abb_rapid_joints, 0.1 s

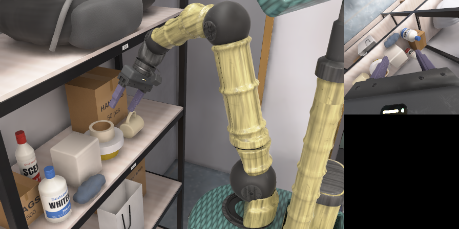R joints -10 10 -41 109 44 63 -31, 490 -76 1414, 36 40 -84, 24 84 50, 73. Torso joints 924. Camera -38 691 1887, 37 -79 -48, -91 -42 0
MoveAbsJ [-10.5,10.4,-41.0,109.5,44.5,62.7,-31.4], vmax, fine, tool0;
g_MoveTo 72.9;
Set_torso [924.1];

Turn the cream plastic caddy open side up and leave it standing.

MoveAbsJ [-3.9,15.6,-39.5,112.7,59.3,61.8,-42.1], vmax, fine, tool0;
g_MoveTo 66.9;
